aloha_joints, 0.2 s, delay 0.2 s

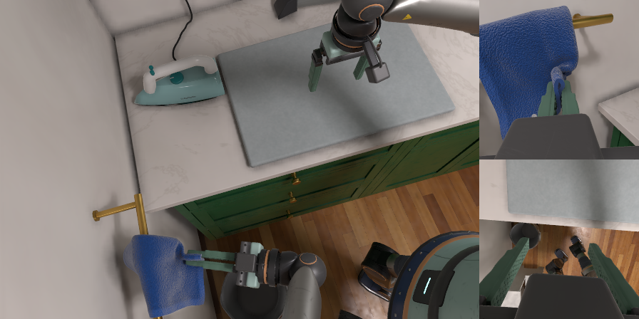R joints 136 28 -112 65 -59 108 -101, 481 -231 1267, 6 -6 -100, -71 -70 0, 80. L joints 124 17 -137 115 -148 92 -47, 574 190 1133, 92 38 -12, 38 -92 -1, 6. Torso joints 375. Camera 396 175 1870, 25 -27 -93, -86 -50 -9
[2.159, 0.301, -2.393, 2.015, -2.582, 1.599, -0.824, 0.07, 2.379, 0.495, -1.952, 1.136, -1.038, 1.886, -1.767, 1.00, 0.375]

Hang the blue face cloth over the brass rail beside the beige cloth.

[2.143, 0.300, -2.411, 2.004, -2.608, 1.601, -0.808, 0.06, 2.379, 0.494, -1.952, 1.135, -1.038, 1.887, -1.767, 1.00, 0.375]
